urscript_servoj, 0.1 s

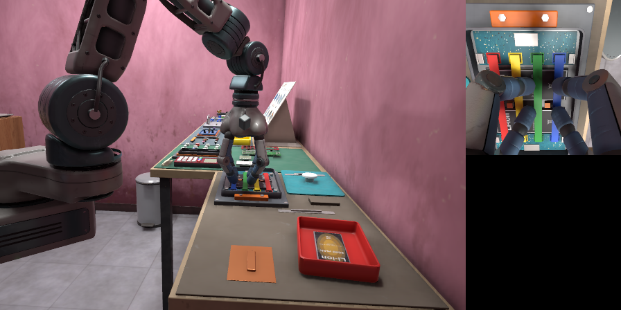R joints 65 -63 12 116 -1 53 -94, 465 -165 37, 0 1 -100, -3 100 1, 36, tips 0 -27 158, 28 0 157, 0 28 157, -27 0 158. Torso joints 506. Base. Camera -26 -689 240, 64 74 -21, 76 -65 3
servoj([1.1403, -1.0914, 0.2117, 2.0170, -0.0102, 0.9173, -1.6420])
rq_move(197)
set_thumb([0.000, -0.027, 0.158])
set_index([0.028, 0.000, 0.157])
set_middle([0.000, 0.028, 0.157])
set_ring([-0.027, 0.000, 0.158])
set_torso([0.506])
set_base([0.000, 0.000, 0.0000])

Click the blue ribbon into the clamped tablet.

servoj([1.1395, -1.0950, 0.1999, 2.0255, -0.0044, 0.9164, -1.6413])
rq_move(199)
set_thumb([0.000, -0.027, 0.157])
set_index([0.027, 0.000, 0.158])
set_middle([0.000, 0.028, 0.158])
set_torso([0.505])
set_base([0.000, 0.000, -0.0001])
